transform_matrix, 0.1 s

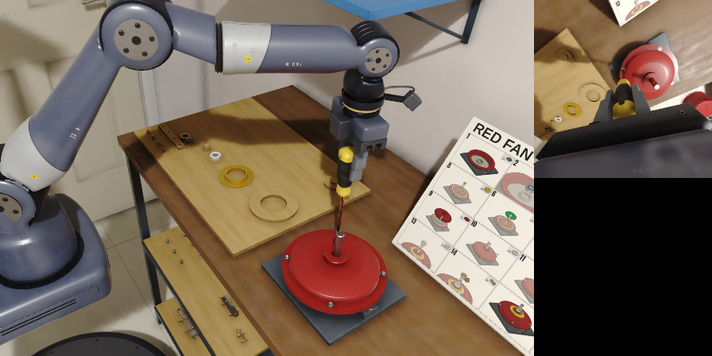R 573 -278 211, 0 0 -100, -23 -97 0, 31. Base. Camera 52 -738 715, 46 63 -62, 82 -57 3
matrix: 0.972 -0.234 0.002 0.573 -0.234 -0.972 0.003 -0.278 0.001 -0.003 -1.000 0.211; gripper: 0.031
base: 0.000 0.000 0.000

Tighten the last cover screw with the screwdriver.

matrix: 0.725 -0.688 0.000 0.572 -0.688 -0.725 0.010 -0.278 -0.007 -0.008 -1.000 0.208; gripper: 0.022
